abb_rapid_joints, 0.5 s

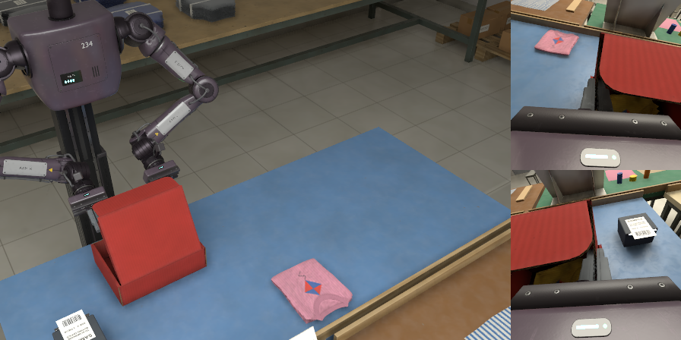R joints 28 36 -103 106 84 -46 31, 447 -128 213, 91 -7 -41, -10 -99 -5, 3. L joints 31 37 -106 106 84 -47 34, 450 132 213, 91 6 -40, 9 -99 5, 3. Torso joints 931. Base. Camera 1748 -429 1350, -67 45 -60, 56 83 -1
T_ROB_R: MoveAbsJ [28.3,36.5,-102.9,105.9,84.2,-46.2,31.3], vmax, fine, tool0;
T_ROB_R: g_MoveTo 2.6;
T_ROB_L: MoveAbsJ [31.3,37.4,-106.2,105.9,84.1,-47.1,33.8], vmax, fine, tool0;
T_ROB_L: g_MoveTo 2.7;
Set_torso [930.9];
Set_base [0.0,0.0,0.0];

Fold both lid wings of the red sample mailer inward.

T_ROB_R: MoveAbsJ [13.0,31.8,-93.0,94.3,83.9,-25.0,33.4], vmax, fine, tool0;
T_ROB_R: g_MoveTo 4.1;
T_ROB_L: MoveAbsJ [14.4,33.0,-94.6,94.3,83.8,-25.5,35.0], vmax, fine, tool0;
T_ROB_L: g_MoveTo 3.7;
Set_base [0.0,0.2,0.0];
